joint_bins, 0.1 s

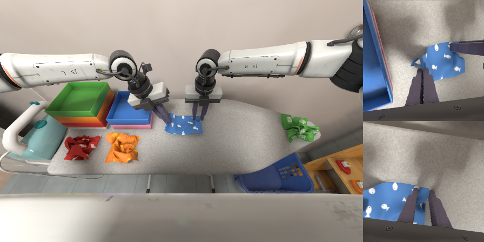R joints 95 21 -108 89 -84 74 -114, 480 -77 893, 0 1 -100, 0 -100 -1, 26. L joints 93 38 -101 105 -81 62 -116, 439 58 928, 0 -36 -93, 0 -93 36, 3. Torso joints 385. Base. Head 0 55. Camera 142 0 1343, 57 0 -82, 0 -100 0

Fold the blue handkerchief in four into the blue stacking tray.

128 127 128 128 128 128 128 35 128 128 128 128 128 128 128 0 128 128 128 128 128 128
